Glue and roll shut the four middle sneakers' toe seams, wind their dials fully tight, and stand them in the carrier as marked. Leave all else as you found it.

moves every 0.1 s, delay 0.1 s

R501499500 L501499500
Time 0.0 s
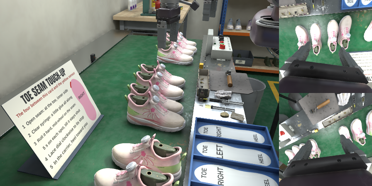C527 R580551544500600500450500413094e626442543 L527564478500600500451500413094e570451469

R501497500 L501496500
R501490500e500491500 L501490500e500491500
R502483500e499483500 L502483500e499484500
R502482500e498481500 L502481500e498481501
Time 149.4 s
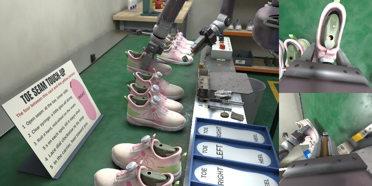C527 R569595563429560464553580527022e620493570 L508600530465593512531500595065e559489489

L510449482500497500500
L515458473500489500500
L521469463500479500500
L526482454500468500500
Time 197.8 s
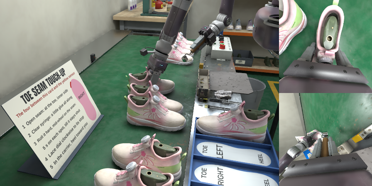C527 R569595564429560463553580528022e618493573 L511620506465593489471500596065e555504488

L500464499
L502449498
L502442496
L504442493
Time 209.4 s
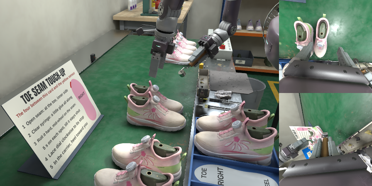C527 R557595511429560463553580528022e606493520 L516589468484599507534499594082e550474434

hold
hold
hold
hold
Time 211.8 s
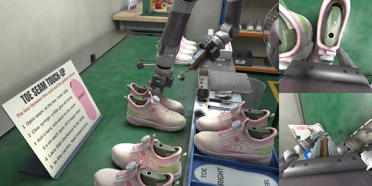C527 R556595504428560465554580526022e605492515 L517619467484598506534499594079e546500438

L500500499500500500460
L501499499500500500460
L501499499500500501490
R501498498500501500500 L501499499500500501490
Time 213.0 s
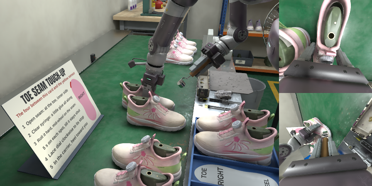C527 R554595481426565482563576514022e593489491 L506620472485599506535500594068e543508437

R498507463500509498500 L488503506
R497513473500506499500 L494506502
R495520486500503499500 L497508501
R494523495 L497509501
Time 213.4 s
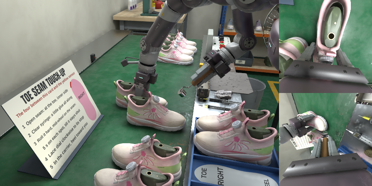C527 R553599467426567491566575506022e586494474 L502620474485599506535500594068e542512436

R495520499 L497510501
R496513501e487515501
R498506501e489508501 Le501508499
hold
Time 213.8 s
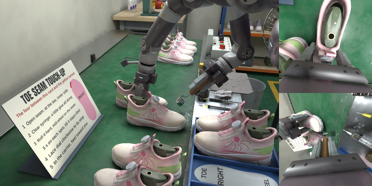C527 R551607466426567491567574506022e582501474 L502620474485599506535500594068e542512436

hold
R498500501
R497500502
R495502505500499500500
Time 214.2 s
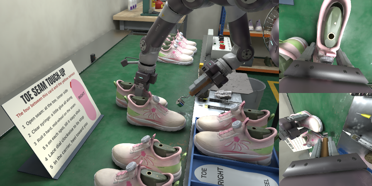C527 R551607466426567491567574506022e582501474 L502620474485599506535500594068e542513436

R493504509500496500500
R490506514500493500500
R488508519500492500500
R487509520500492500500
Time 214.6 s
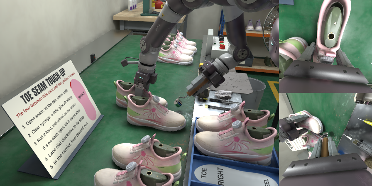C527 R548609470427567486566574511022e583503484 L502620474485599506535500594068e542512436

R487508518501492500500
R487505511501495500500
R487503504500497500500
R486501499
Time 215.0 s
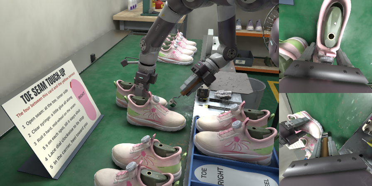C527 R543612476429567479565574518022e583505490 L502620474485599506535500594068e542513436

R485501497
R483502497
R484502498
R485502499
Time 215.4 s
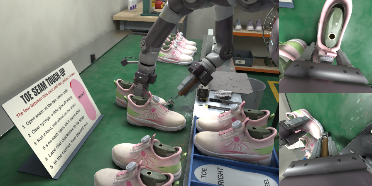C527 R541612475430568478566573518022e582504488 L501620475482598506537501593068e543513436

hold
hold
hold
hold
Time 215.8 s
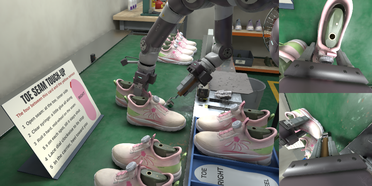C527 R541612475431569478566573519022e582504488 L501620475482598506537501593068e542513436

hold
hold
hold
R484503499
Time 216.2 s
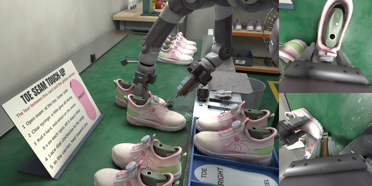C527 R541612475431569478566573519022e582504488 L501620475482598506537501593068e542513436

R483503499
hold
R482503499
hold
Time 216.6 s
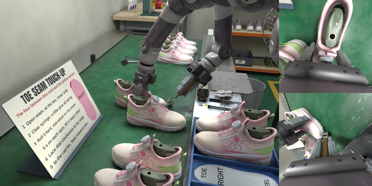C527 R541612475431569478566572519022e582503488 L501620475482598506537501593068e542513436

R481503499
hold
hold
hold
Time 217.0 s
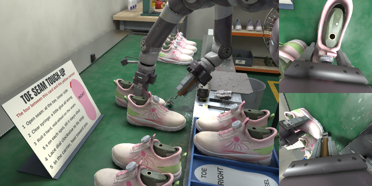C527 R541612475431569478567572519022e582503488 L501620475482598507538501593068e542513436

hold
hold
R481503499 L503510498
hold
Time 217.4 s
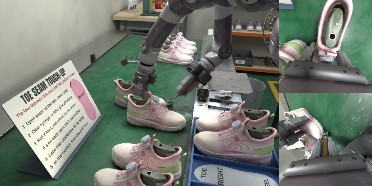C527 R541612475431569478567572519022e581503488 L501620475482598507538501593068e542513436

hold
hold
hold
hold
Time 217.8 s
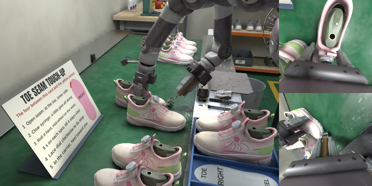C527 R541612475432570478567572519022e581503488 L501620475482598507538501593068e542513436

hold
hold
hold
hold
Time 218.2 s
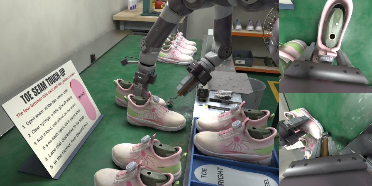C527 R541612475432570478567572519022e581503488 L501620475482598507538501593068e542513436

R480503499
hold
R481503499
hold
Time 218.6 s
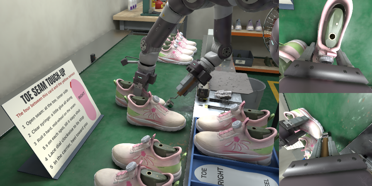C527 R541612475432570478567572519022e581503488 L501620475482598507538501593068e542513436

hold
hold
hold
hold
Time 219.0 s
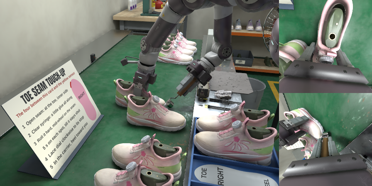C527 R541612475432570478567572519022e581503488 L501620475482598507538501593068e542513436

R480503499
hold
R481503499
hold
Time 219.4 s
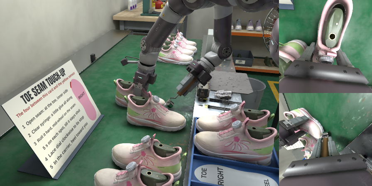C527 R541612475432570478567572519022e581503488 L501620475482598507538501593068e542513436

hold
hold
hold
hold
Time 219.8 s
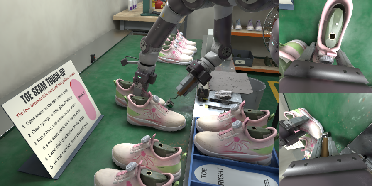C527 R541612475432570478567572519022e581503488 L501620475482598507538501593068e542513436

hold
R480503499
hold
R481503500
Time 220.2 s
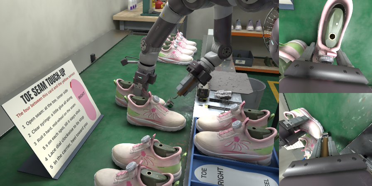C527 R541612475432570478567572519022e581503488 L501620475482598507538501593068e542513436

hold
hold
R480503499
hold
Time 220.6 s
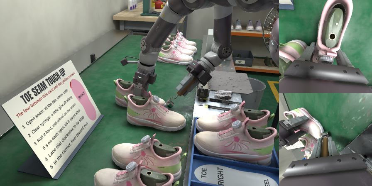C527 R541612475432570478567572519022e581503488 L501620475482598507538501593068e542513436

R481503499
hold
hold
hold
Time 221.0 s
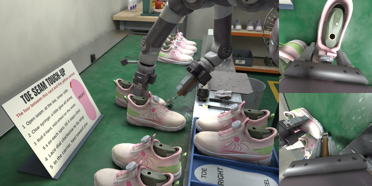C527 R541612475432570478567572519022e581503488 L501620475482598507538501593068e542513436

R480503500
hold
R481503500
hold
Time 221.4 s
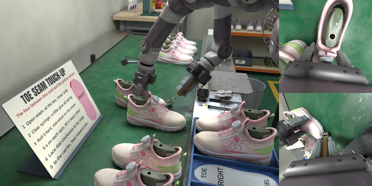C527 R541612475432570478567572519022e581503488 L501620475482598507538501593068e542513436

hold
hold
R480503499
hold
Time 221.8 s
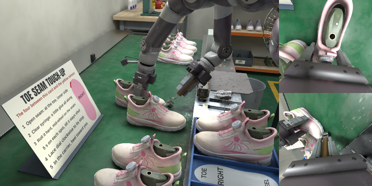C527 R541612475432570478567572519022e581503488 L501620475482598507538501593068e542513436

hold
hold
R485502502
R490501504
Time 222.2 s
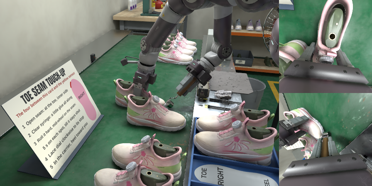C527 R541612475432570478567572519022e581503488 L501620475482598507538501593068e542513436

R497500507500500505500
R502499509500498503500
R503500508499494502500
R501501507499492500500
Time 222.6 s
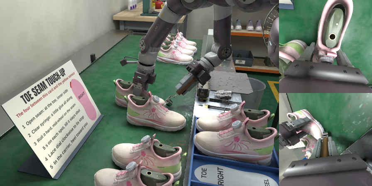C527 R541612478430567476564574520022e584504493 L501620475483598506537501593068e543513436

R496502503500494500500
R491501499500497500500
R489501495
R487501493
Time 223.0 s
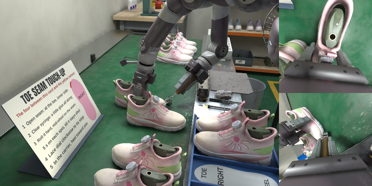C527 R539612480432567471563574525022e583504495 L501620475483598506537501593068e542513436

R485502492
R485503492
R486503492
hold
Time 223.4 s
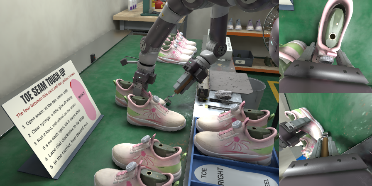C527 R538612479433569473565572525022e582503493 L500620475481598506538501593068e542513436

hold
hold
hold
hold
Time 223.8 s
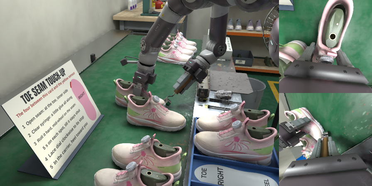C527 R538612479433570473565572525022e582503492 L500620475481598506538501592068e542513436

hold
hold
hold
hold
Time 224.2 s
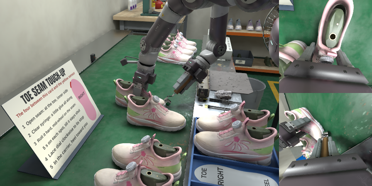C527 R538612479433570473565572525022e582503492 L500620475481598506538501593068e542513436

hold
R491503494
R496501496
R503500498
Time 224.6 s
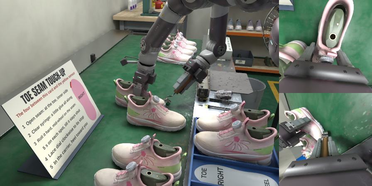C527 R538612479433569473564572525022e582504493 L500620475482598506538501593068e542513436

R508499499498500502500
R508500498499502501500
R505501496500504500500
R498501494
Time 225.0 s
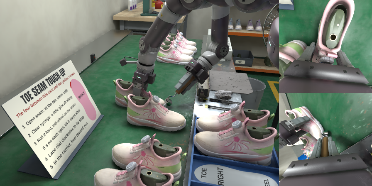C527 R541612479431567472563574523022e583505493 L500620475482598506537501593068e543513436

R492501494
R489502494
R486502494
R484503494
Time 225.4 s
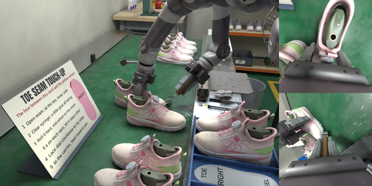C527 R540612477431568474564573522022e582504491 L500620475482598506537501593068e542513436

R483503494
R483504495498500503500
hold
hold
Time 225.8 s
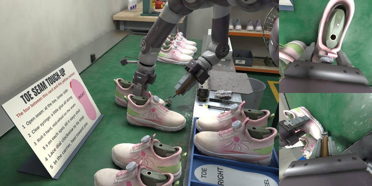C527 R540612477432569475566572522022e582503490 L500620475481598507538501593068e542513436

hold
hold
hold
hold
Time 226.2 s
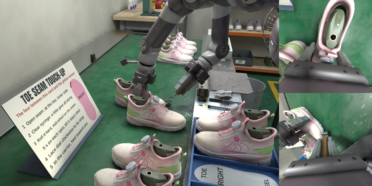C527 R539612477432569475566572522022e582503490 L500620475481598507538501593068e542513436

hold
hold
hold
hold
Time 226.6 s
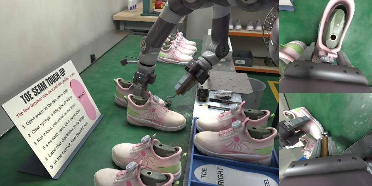C527 R539612477432569475566572522022e582503490 L500620475481598507538501593068e542513436

hold
R483504494
hold
R483504495
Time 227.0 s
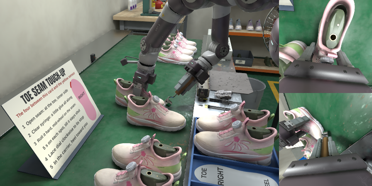C527 R539612477432569475566572522022e582503490 L500620475481598507538501593068e542513436

hold
hold
hold
hold
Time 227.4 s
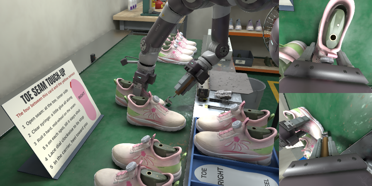C527 R539612477433569475566572522022e582503490 L500620475481598507538501592068e542513436

hold
hold
hold
hold
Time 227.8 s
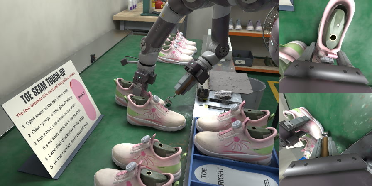C527 R539612477432569475566572521022e582503490 L500620475481598507538501592068e542513436

hold
hold
hold
hold
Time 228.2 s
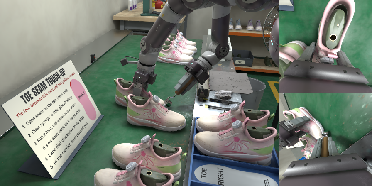C527 R539612477432569475566572521022e582503490 L500620475481598507538501592068e542513436

hold
R483504495
hold
hold
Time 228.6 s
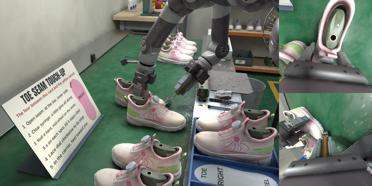C527 R539612477432569475566572521022e581503490 L500620475481598507538501592068e542513436

hold
hold
hold
hold
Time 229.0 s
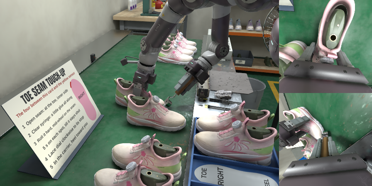C527 R539612477432569475566572521022e581503490 L500620475481598507538501592068e542513436

hold
hold
hold
R483504495
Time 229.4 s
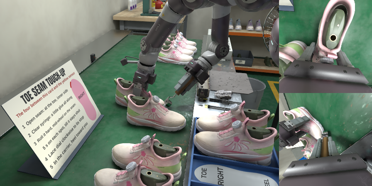C527 R539612477432569475566572521022e581503490 L500620475481598507538501592068e542513436

hold
hold
hold
hold
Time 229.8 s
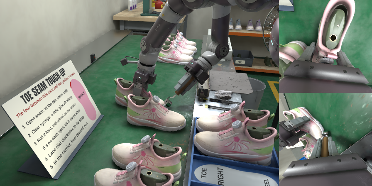C527 R539612477432569475566572521022e581503490 L500620475481598507538501592068e542513436

hold
hold
hold
hold
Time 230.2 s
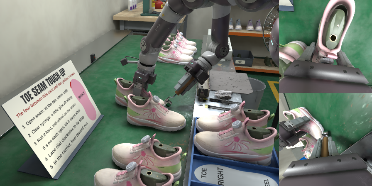C527 R539612477432569475566572521022e581503490 L500620475481598507539501592068e542513436

hold
R483504494
hold
hold
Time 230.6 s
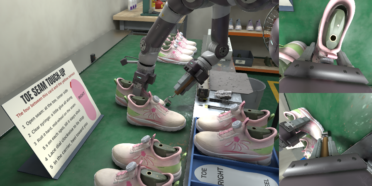C527 R539612477432569476566572521022e581503489 L500620475481598507539501592068e542513436

hold
hold
hold
hold
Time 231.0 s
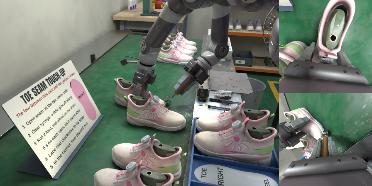C527 R539612477432569476566572521022e581503489 L500620475481598507539501592068e542513436

hold
hold
hold
hold
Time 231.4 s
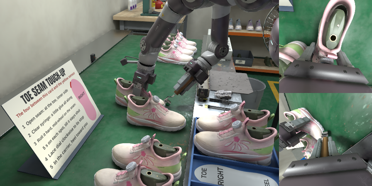C527 R538612477432569476566572521022e581503489 L500620475481598507539501592068e542513436

hold
R491503494
R497502494
R504500494498499503500
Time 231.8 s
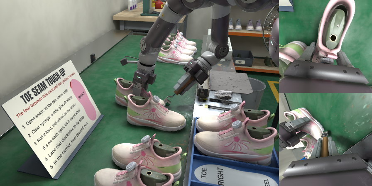C527 R539612477431568476565573521022e582504490 L500620475482598507539501592068e542513436

R510499493498501501500
R511499491498505500500
R508499490498510500500
R506500489498512500500
